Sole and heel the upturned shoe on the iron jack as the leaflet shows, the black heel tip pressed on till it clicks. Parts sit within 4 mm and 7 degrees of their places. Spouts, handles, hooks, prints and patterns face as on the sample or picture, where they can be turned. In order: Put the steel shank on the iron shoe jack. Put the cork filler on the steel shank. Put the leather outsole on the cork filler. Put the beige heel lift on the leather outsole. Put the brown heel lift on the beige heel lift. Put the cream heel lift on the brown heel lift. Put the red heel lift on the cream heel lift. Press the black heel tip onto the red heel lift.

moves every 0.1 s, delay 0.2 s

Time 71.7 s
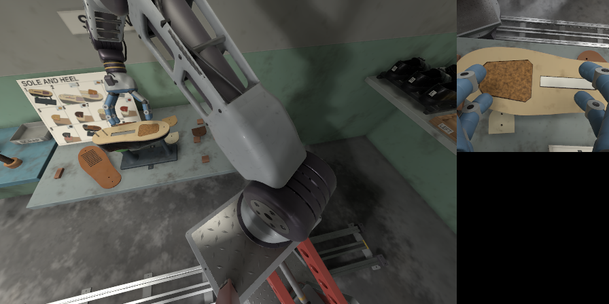C556 R406599355508584446405490470099t518443647i518557647m482557647r482443647e463506332

R446505506513492513500
R446507503513492513500
R446510500513492512500
R447513496513492511500
R448516492513491510500
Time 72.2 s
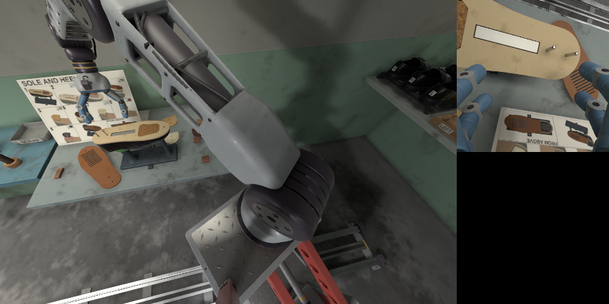C556 R379602359497594465414479454099t518443647i518557647m482557647r482443647e453514327

R452522486513491508500
R456527481513491507500
R462532476512491506500
R469537473511492504500
R479541469510492501500
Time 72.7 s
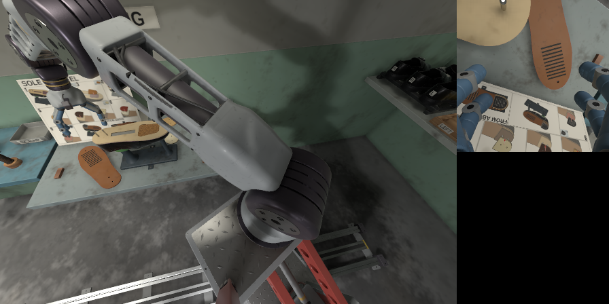C556 R355612354487598485426480436099t518443647i518557647m482557647r482443647e442524319

R488544468509492499500
R497542470507493497500
R504539473506494496500
R506533480504496497500
R504529488502498498500
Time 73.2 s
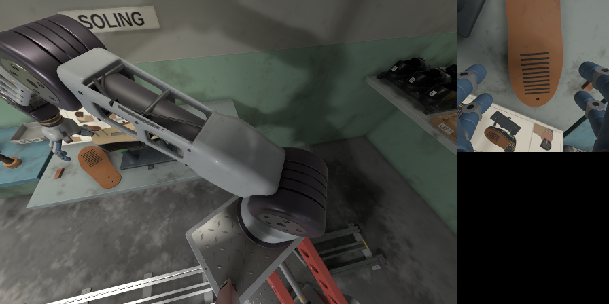C556 R347633339489599498435491425099t518443647i518557647m482557647r482443647e434531309

R502523496500499498500
R500517498
R499510500500500500500
hold
hold
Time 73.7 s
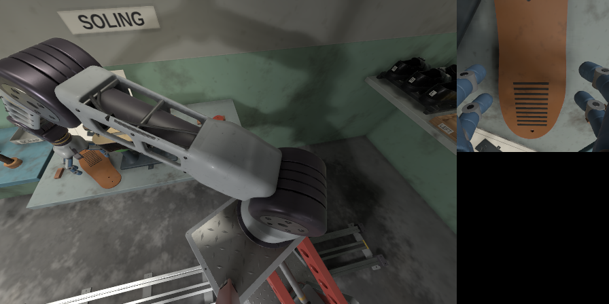C556 R349645335493600500437495422099t518443647i518557647m482557647r482443647e431537307

hold
R500504502499500501500
R499507503
R499511503499500501500
R498512501
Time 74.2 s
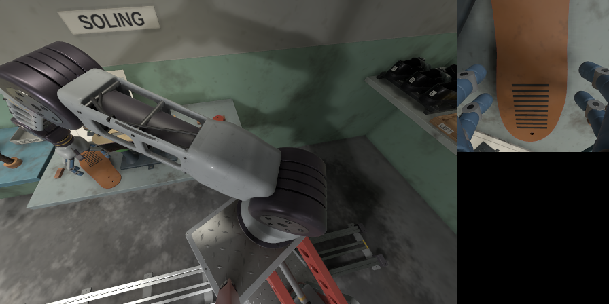C556 R349647335491600499437494422099t518443647i518557647m482557647r482443647e431538308

R498511501
R498510500
R499508500
R500507500
R500503500
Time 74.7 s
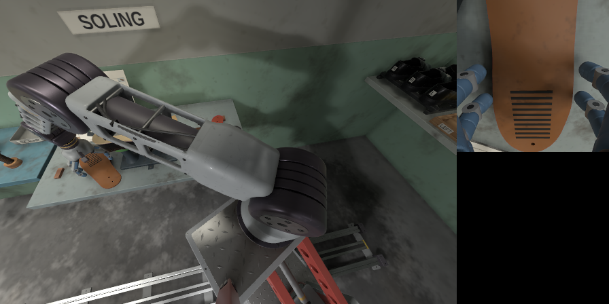C556 R348653336491600499437494422099t518443647i518557647m482557647r482443647e430542309

hold
Rt500502500i500499500r500502500
Rt500506500i500495500m500497500r500505500
Rt500509500i500492500m500493500r500509500
Rt500511500i500489500m500490500r500511500
Ri500496500m500502499r500513500
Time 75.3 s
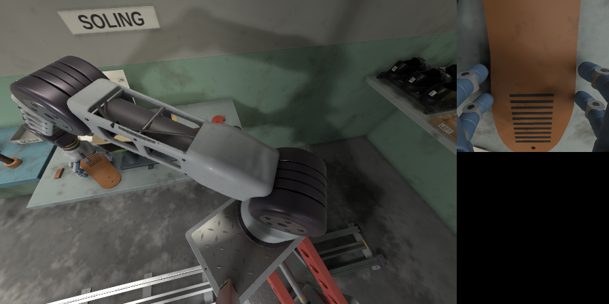C556 R348653336491600499437493422090t518448647i518553647m482556647r482446646e430542309

R500501500t500506500i500502500r500501500
Rt500506500
R500501500499500500500t500497500i500495501m500495501r500504501
Rt500501500i500488500m500488501r500511500
hold
Ri500489500m500489501r500512500
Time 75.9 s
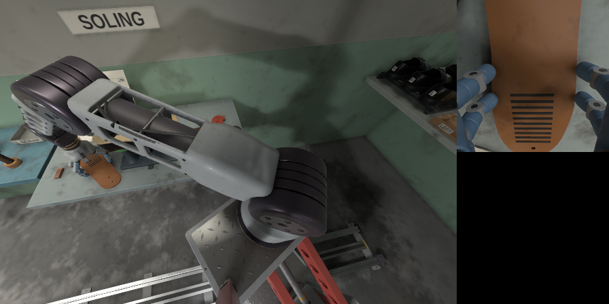C556 R348653336491600498437493422084t518452647i518552647m482555647r482449647e430543309

Rt500503500i500489500r500513500
Rt500504500i500488500m500488500r500515500
Rt500505500i500487500m500487500r500516500
R500499500t500503500i500489500m500488500r500514500
R500495499t500497500i500499500m500498500r500505500
R501491499t500491500i500507500m500505500r500496500
R501487500t500489500i500510500m500508500r500493500
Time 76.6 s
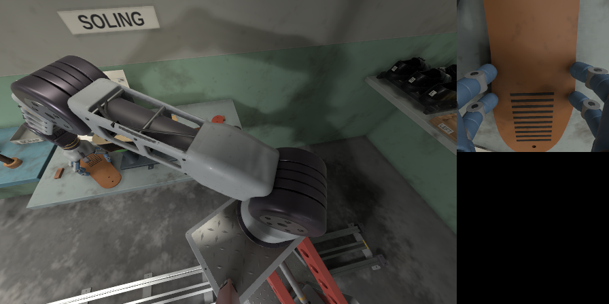C556 R348653336491600498437493422077t518454647i518547647m482550647r482450647e430542309

R501489501i500510500r500492500
Rr500495500
hold
hold
hold
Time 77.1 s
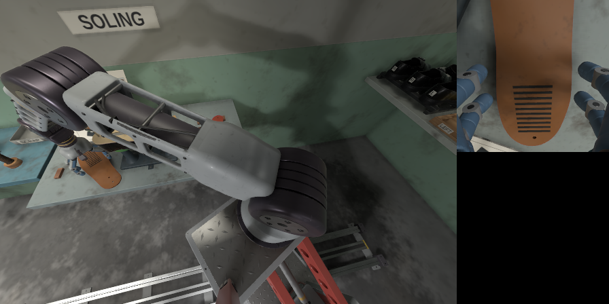C556 R348648336491600498437493422098t518443647i518557647m482557647r482443647e431539309

R500503499
R500507498500499500500
R499509498
R499509499
R499509500
R499508500
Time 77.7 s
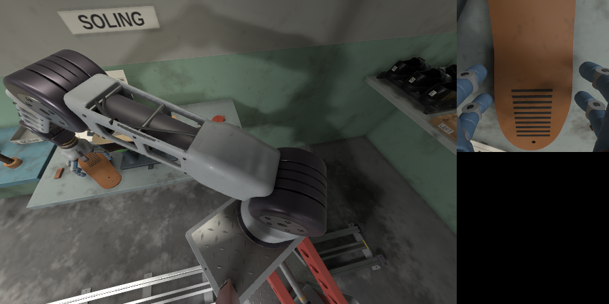C556 R348651335491600498438493422098t518443647i518557647m482557647r482443647e431541309

hold
hold
Rt500502500i500499500m500499500r500499500
Rt500506500i500495500m500496500
Rt500509500i500492500m500492500
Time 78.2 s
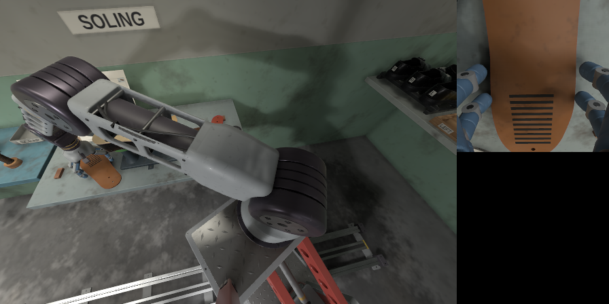C556 R348653335491600498438493422097t518444647i518557647m482557647r482442647e430543309

Rt500510500i500489500m500489500
Rt500496500i500489500m500501500
Rt500499500i500495500m500494500r500506500
Rt500503500i500492501m500491501r500510501
Rt500507500i500493500m500490500r500511501
Rt500507500i500492500m500491500
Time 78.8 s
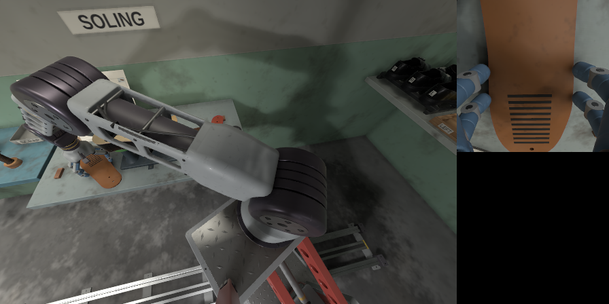C556 R348653335491600498438493422087t518447647i518550647m482553647r482443647e430543309

Rt500505500i500491500m500491500r500510501
hold
Rt500504500i500491500m500491500r500509500
R501499500t500502500i500493500m500492500r500508500
R501495500t500498500i500500501m500498500r500504500
R502490500t500492500i500508500m500506500r500498500
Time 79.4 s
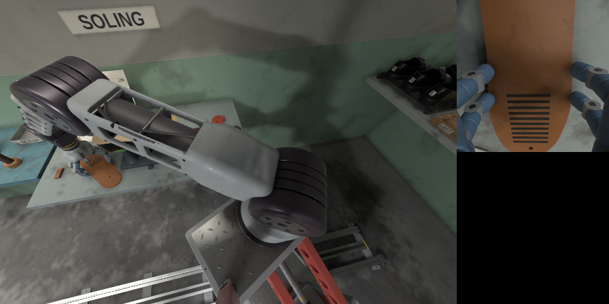C556 R348653335491600498438493422079t518452647i518548647m482550646r482446647e430542309

R501488500t500490500i500513500m500510500r500495500
R501489501i500510499
hold
hold
hold
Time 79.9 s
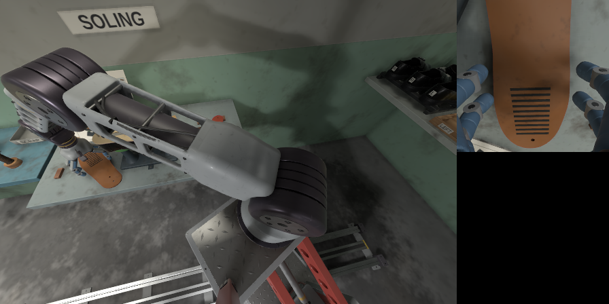C556 R349649335491600498438493422097t518443647i518556647m482556647r482443647e431539309

hold
R500502500500499501500
R500505501
R500507501500499500500
R500508500
R500508499
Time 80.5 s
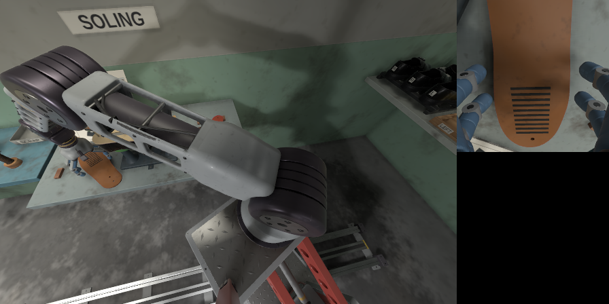C556 R348650336490599498439492421099t518443647i518557647m482557647r482443647e431540309

R499507500
R499505500
hold
hold
Rt500504500i500496500m500496500r500503500
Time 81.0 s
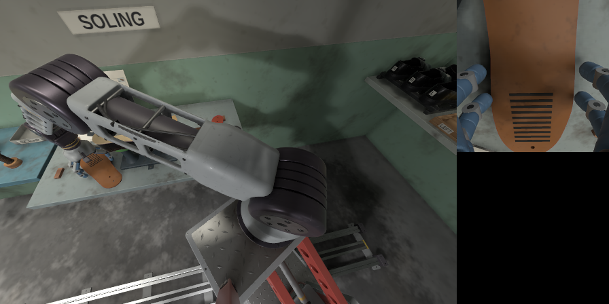C556 R348653336490600498439493421099t518443647i518557647m482557647r482443647e430542309

Rt500508500i500493500m500493500r500506500
Rt500511500i500490500m500490500r500509500
Rt500509500i500489500m500489500r500512500
Rt500506500i500495500m500489500r500512500
Rt500505500i500495500m500495500r500499500
Rt500505500i500495500m500499500
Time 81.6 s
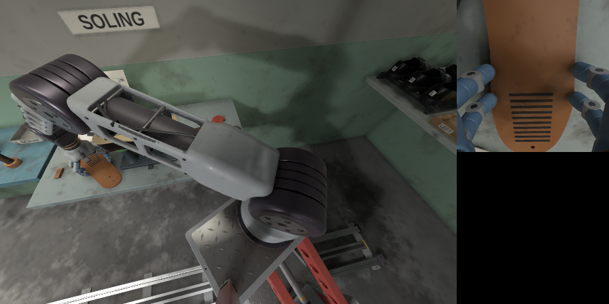C556 R348653336490600498439493421078t518454647i518548646m482549646r482449647e430542309

Rt500499500
Rt500495500i500499500m500499500r500501500
Rt500503500i500489500m500488500r500512500
Rt500512499i500478498m500477498r500523499
Rt500519498i500470496m500469496r500532497
Ri500470495
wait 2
R501495500
R501489500
R497480497500503500500
